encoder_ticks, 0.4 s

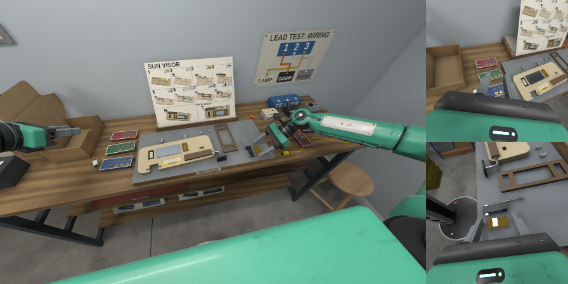R joints 76 75 -95 106 -51 55 -79, 503 -307 48, 1 72 -69, 100 0 0, 65. L joints 104 88 -99 127 76 -42 -160, 558 364 240, 73 -34 -59, -42 -91 -1, 30. Torso joints 622. Base. Head -12 48. Camera 131 -16 562, 65 -14 -74, -20 -98 0
2916,2899,969,3253,1463,2675,1147,65,3235,3052,921,3492,2917,1569,232,30,622,0,0,2048,1914,2593

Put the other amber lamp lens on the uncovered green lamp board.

2915,2897,970,3251,1464,2677,1146,22,3235,3053,921,3492,2917,1569,232,30,622,0,0,2048,1914,2593
